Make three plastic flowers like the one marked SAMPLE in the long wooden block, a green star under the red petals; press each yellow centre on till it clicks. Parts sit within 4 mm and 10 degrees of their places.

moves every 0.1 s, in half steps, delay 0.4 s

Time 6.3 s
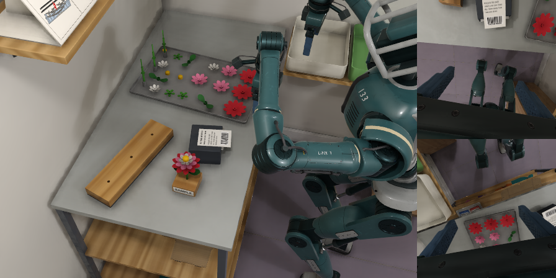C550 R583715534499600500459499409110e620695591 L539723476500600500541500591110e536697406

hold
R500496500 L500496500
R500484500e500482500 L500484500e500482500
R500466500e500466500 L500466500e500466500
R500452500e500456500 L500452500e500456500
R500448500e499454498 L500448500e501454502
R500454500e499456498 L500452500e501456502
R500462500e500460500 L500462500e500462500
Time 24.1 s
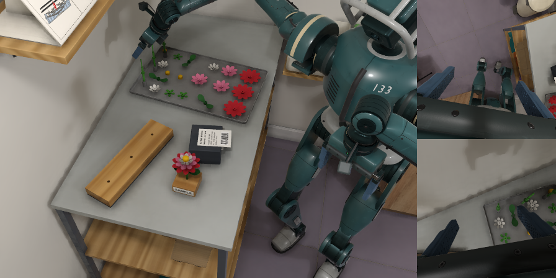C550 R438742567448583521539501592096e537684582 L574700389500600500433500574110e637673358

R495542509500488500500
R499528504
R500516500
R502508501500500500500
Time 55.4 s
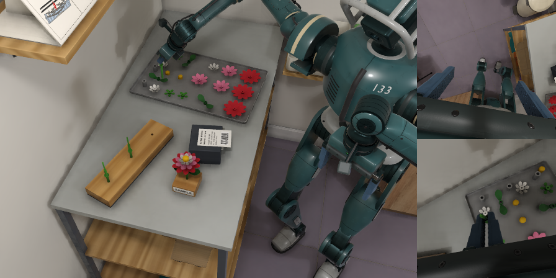C550 R454758562452582530554501584007e540686584 L574700389500600500433500574110e637673358

R502502396
R503502394
R503502394
R503504394
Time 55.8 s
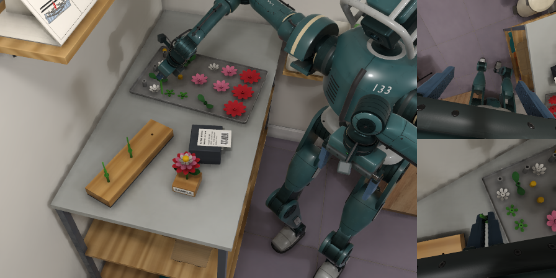C550 R454758542452583530554500584007e532690580 L574700389500600500433500574110e637673358

R502506398
R501506408
R502506419e460524440
R501508435
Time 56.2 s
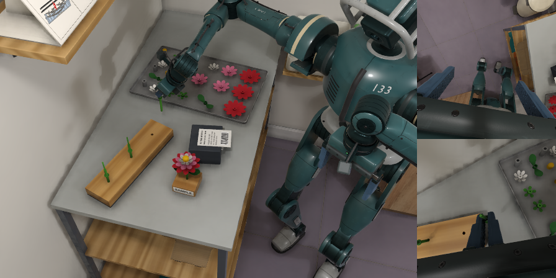C550 R455758520452583530554501584007e519698570 L574700389500600500433500574110e637673358

R502510452
R502512473
R500508485
R500504494
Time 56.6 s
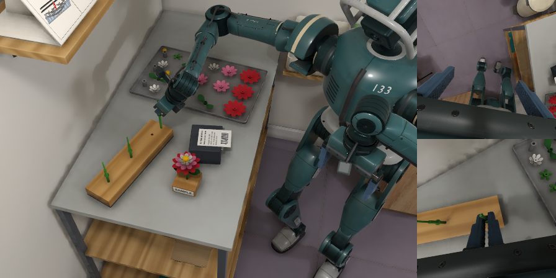C550 R456759500453583530554501584007e507707554 L574700389500600500433500574110e637674358

R501502498
hold
hold
R484502510
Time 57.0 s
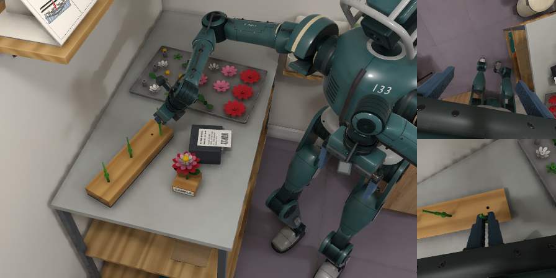C550 R456761496453583530554501584007e506708551 L574700389500600500433500574110e637674358

R469502520
R463504524
R466504521
R476506516
R487510509
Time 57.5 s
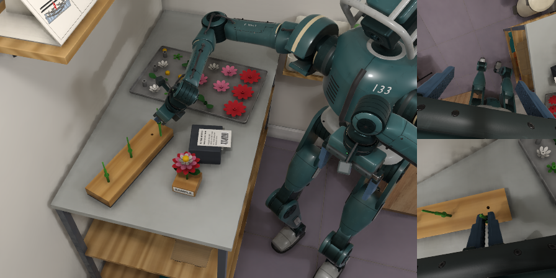C550 R455761496453583530554501584007e506708551 L574700389500600500433500574110e637674358

R494512505
R498512501
R500510500
R500510500
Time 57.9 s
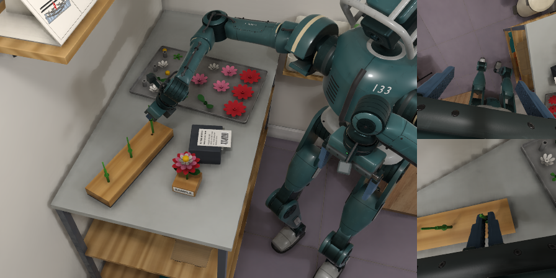C550 R448762500453583530554501584007e506708552 L574700389500600500433500574110e637674358

R500510500
R500510500
hold
R500502500
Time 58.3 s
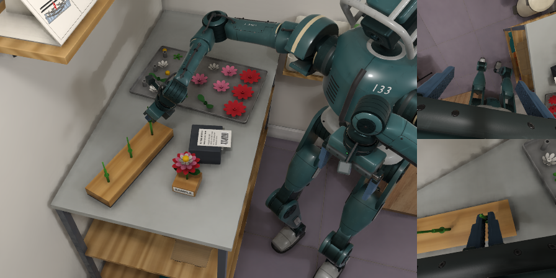C550 R447765501453583530554501584007e506709552 L574700389500600500433500574110e637674358

hold
hold
R500502500
R500506500
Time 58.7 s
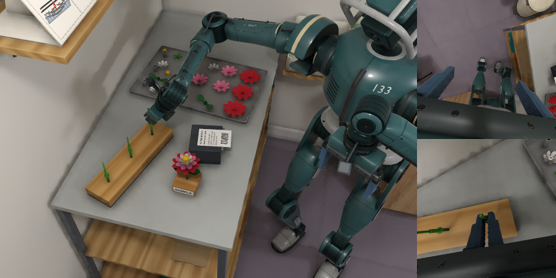C550 R447767501453583530554501584007e506709552 L574700389500600500433500574110e637674358

R500510500
R500512500
R500512500
R502512501
R502510501
R500510500
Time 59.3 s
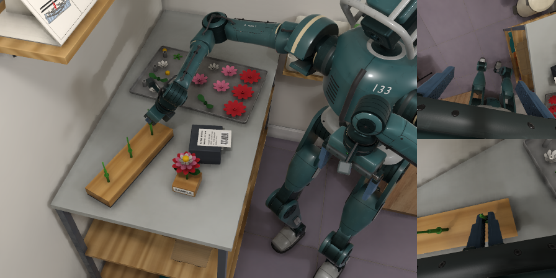C550 R447768501453583530554501584007e506710551 L574700389500600500433500574110e637674358

R500512500
R500512500
R500510500
R500510500
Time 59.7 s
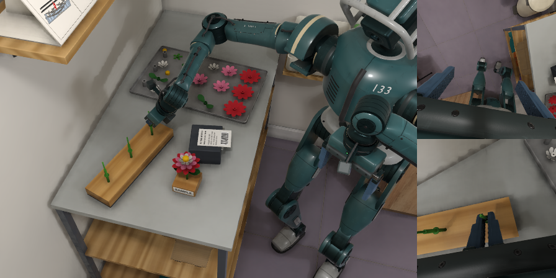C550 R447770501452583530554501584007e506710551 L574700389500600500433500574110e637674358

R500512500
R500512500
R500508500
R500500500
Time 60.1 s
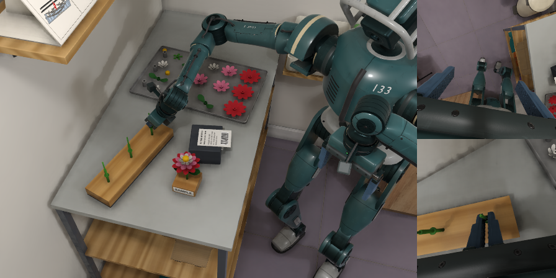C550 R447773501453583530554501584007e506711551 L574700389500600500433500574110e637674358

hold
hold
hold
hold
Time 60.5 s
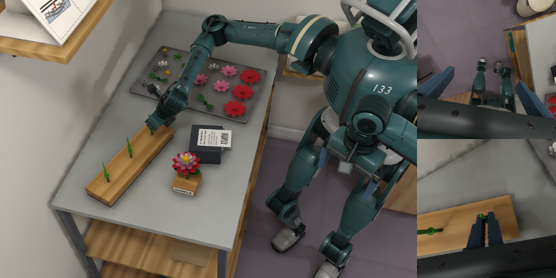C550 R447774501452583530554501584007e506712550 L574700389499600500433500574110e637674358

hold
R500500500500500500519
hold
hold
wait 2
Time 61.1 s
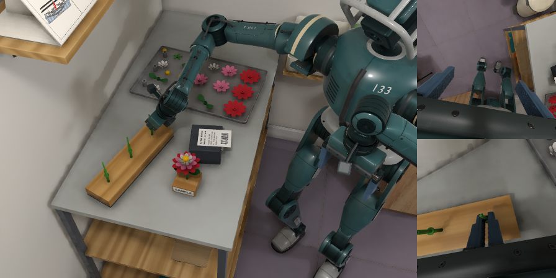C550 R447774501453583530554501584007e506711550 L574700389500600500433500574110e637674358

hold
R500494500
R500476500
R509460497
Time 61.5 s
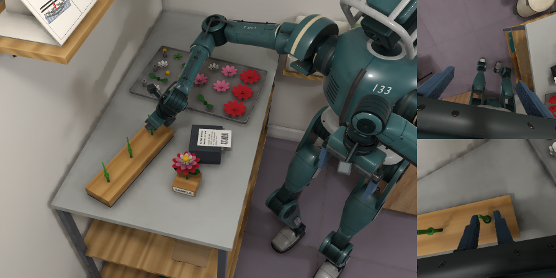C550 R447774501453583530554501584026e506711550 L574700389500600500433500574110e637674358

R534454485
R555460492500502500510
R563476532500506500500
R564494570500510500500
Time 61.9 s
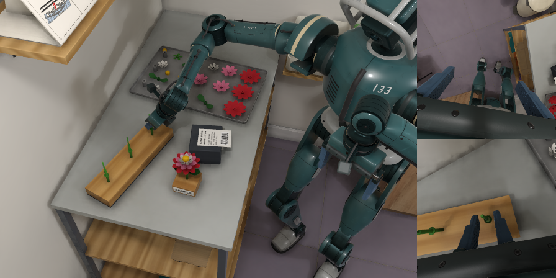C550 R447771501452583530554501584026e506710551 L574700389500600500433500574110e637674358

R566508587500514500500
R564518591501518498500
R563524590501520498500
R564526586501522498500
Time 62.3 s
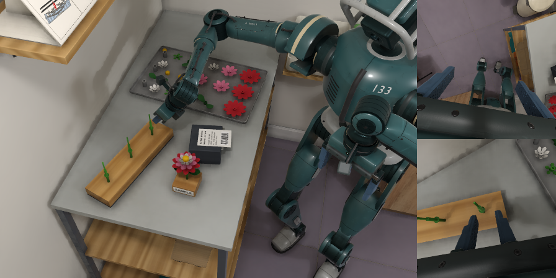C550 R457764502453583531556501583036e508708556 L574700388500600500433500574110e637674358

R566528585500522500500
R567530583500522500500
R565536581501520498500
R563540574501518498500e535472523
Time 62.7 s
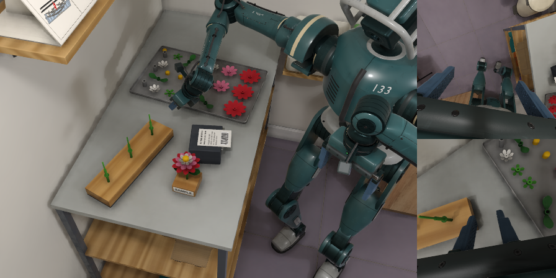C550 R471767521457583536565501576036e519700569 L574700389500600500433500574110e637674358

R556544563500514500500e525484514
R542542546500510500500
R531540530
R516534517500502500500
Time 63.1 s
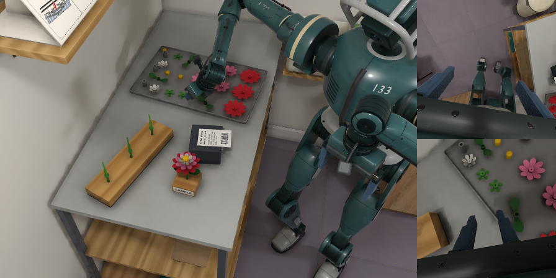C550 R484774538463583542576501565036e528691577 L574700389500600500433500574110e637674358

R508524509
R503514503
R500506500
hold
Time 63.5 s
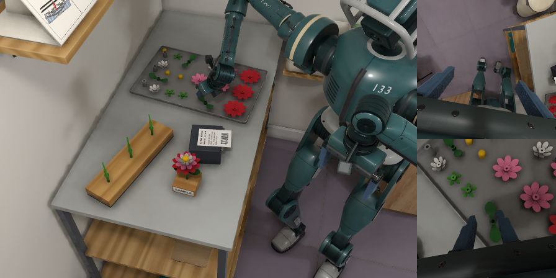C550 R494783549466583545581501559036e531689579 L574700389500600500433500574110e637674358

hold
R498516499500502500488
R498530499
R499534498
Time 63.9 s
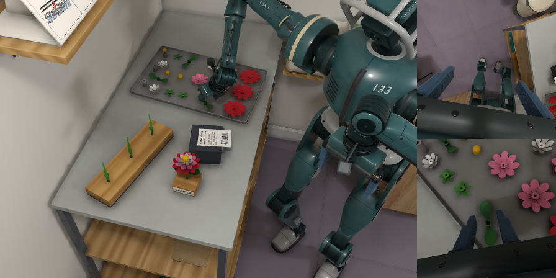C550 R495787550466583545581501559036e530690578 L574700389500600500433500574110e637674358

R500530500
R500520500500502500500
R500510500
hold
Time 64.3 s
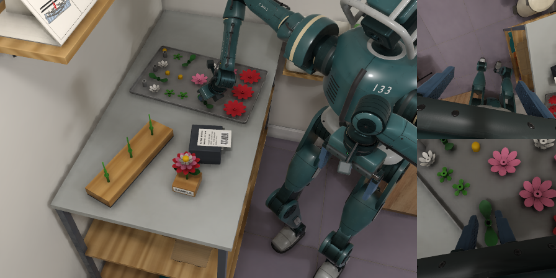C550 R495790550467583545582501558027e528692577 L574700389500600500433500574110e637674358

hold
R500500500500500500476
hold
hold
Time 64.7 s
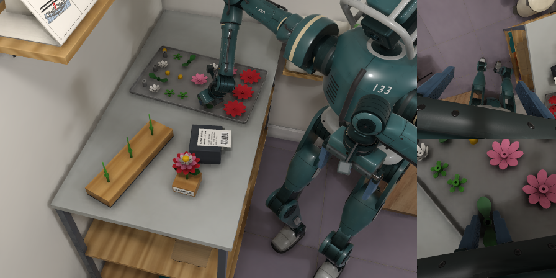C550 R495794550467583546582501557024e525695575 L574700389500600500433500574110e637674358

hold
hold
hold
R500486500
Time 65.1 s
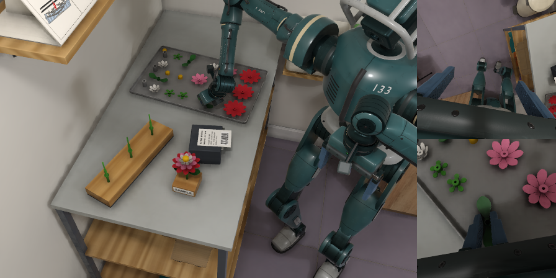C550 R495795550467583546582501557013e525695575 L574700389500600500433500574110e637674358

R500470500
R501450498
R497434495
R483420480500494500500
R467416463500490500500
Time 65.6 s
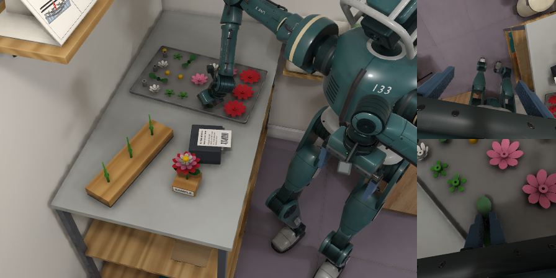C550 R495794550467583546582501557012e526694576 L574700389500600500433500574110e637674358

R454424446501486498500e500512500
R444438431501482498500
R434450421500478500500
R431460418499476502500
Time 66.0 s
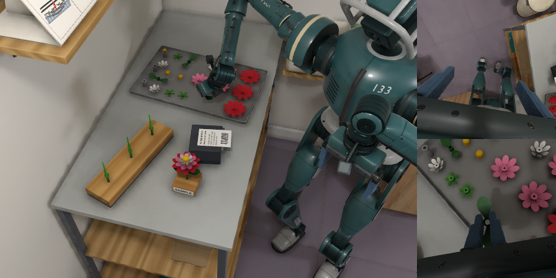C550 R493780548466583545581501559012e532688579 L574700389500600500433500574110e637674358

R429466416499476502500
R429472416500474500500
R428476413500472500500
R428480413499472502500
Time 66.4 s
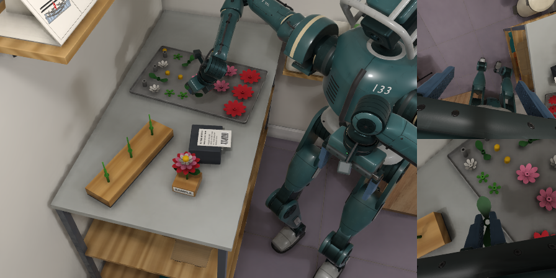C550 R480764532461583540571500570012e526694576 L574700389500600500433500574110e637674358

R428484413499470502500
R427484411499470502500
R427488411499470502500e459522435
R425490410499470502500
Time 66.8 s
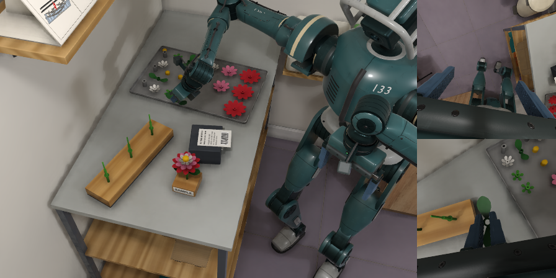C550 R467759516455583533559500581012e517700568 L574700389500600500433500574110e637674358

R427492411499472502500
R427494411499472502500
R426496413499474502500
R426496413499476502500
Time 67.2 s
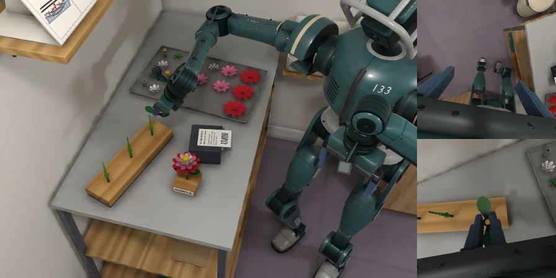C550 R452756497449583522540500592012e508707555 L574700389500600500433500574110e637674358

R429500411499478502500
R430502414499480502500
R436506422499484502500
R443506434499490502500
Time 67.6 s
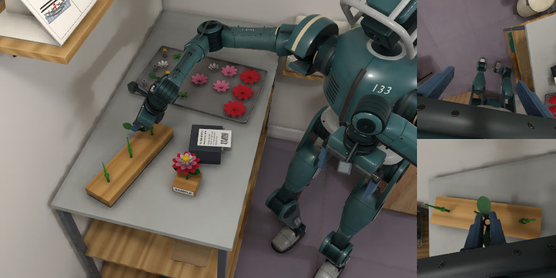C550 R436754478445583512521500598012e501711539 L574700389500600500433500574110e637674358

R455508449
R467510463499498502500
R479510479
R488508490
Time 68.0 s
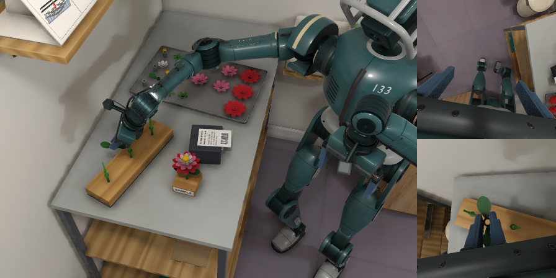C550 R422755460444583504507500600012e498712518 L574700389500600500433500574110e637674358

hold
hold
hold
R498506499
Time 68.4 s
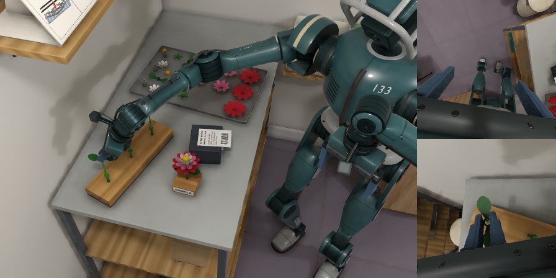C550 R415757451444583502504500600012e498712504 L574700388500600500433500574110e637674358

R498514499
R499524498
R498530499
R500534500
